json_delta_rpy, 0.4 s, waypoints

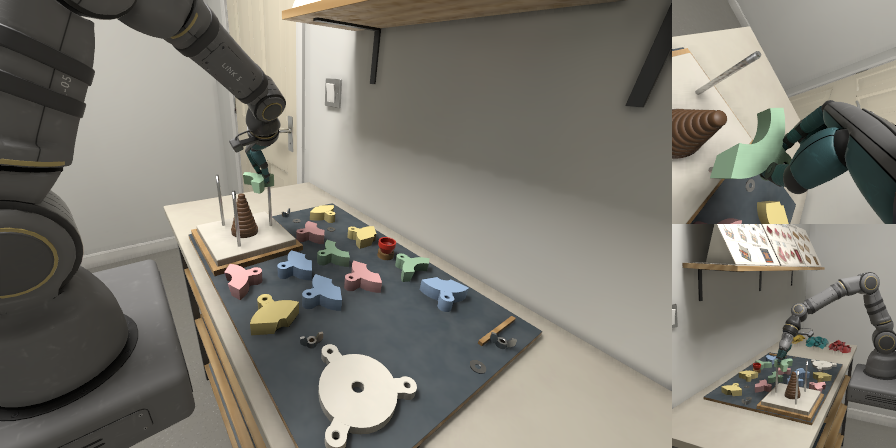R 437 293 177, 26 1 -97, -3 100 0, 8, tips 14 24 104, 13 52 105, 5 38 53. Base. Camera 169 -379 409, 53 72 -45, 82 -57 5

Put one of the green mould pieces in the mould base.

{"arm": {"position": {"x": -0.1, "y": 0.2, "z": -79.9}, "rotation": {"roll": 0.3, "pitch": 0.8, "yaw": -1.8}, "grip": 0.00, "thumb": {"thumb_x": 3.3, "thumb_y": 29.7, "thumb_z": -12.9}, "index": {"index_x": 5.9, "index_y": -28.6, "index_z": -14.1}, "middle": {"middle_x": 0.0, "middle_y": -0.4, "middle_z": 0.2}}, "base": {"forward": 0.0, "left": 0.3, "turn_left": 0.0}}
